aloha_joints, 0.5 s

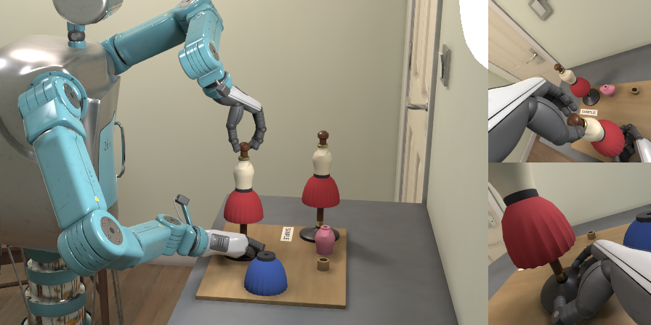R joints 38 48 -80 117 -32 -42 154, 448 -69 805, 30 81 -50, 94 -34 1, 38, tips 16 10 112, 15 81 112, 6 44 74. L joints 127 -10 -102 88 90 -99 129, 451 -65 1046, 1 0 -100, -80 -60 0, 29, tips 16 -25 124, 24 -69 125, 7 -69 125. Torso joints 266. Base. Camera 453 -1709 1504, 0 96 -29, 100 0 1
[2.216, -0.178, -1.781, 1.530, 1.568, -1.733, 2.259, 0.30, 0.016, -0.025, 0.124, 0.024, -0.069, 0.125, 0.007, -0.069, 0.125, 0.665, 0.839, -1.389, 2.048, -0.563, -0.729, 2.687, 0.39, 0.016, 0.010, 0.112, 0.015, 0.081, 0.112, 0.006, 0.044, 0.074, 0.266, 0.000, 0.000, 0.000]

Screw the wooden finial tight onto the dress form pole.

[2.132, -0.219, -1.718, 1.426, 1.552, -1.884, 2.357, 0.29, 0.016, -0.025, 0.124, 0.024, -0.068, 0.125, 0.007, -0.069, 0.125, 0.661, 0.835, -1.393, 2.040, -0.560, -0.725, 2.690, 0.42, 0.014, 0.006, 0.112, 0.014, 0.081, 0.112, 0.006, 0.044, 0.074, 0.266, 0.000, 0.000, 0.000]
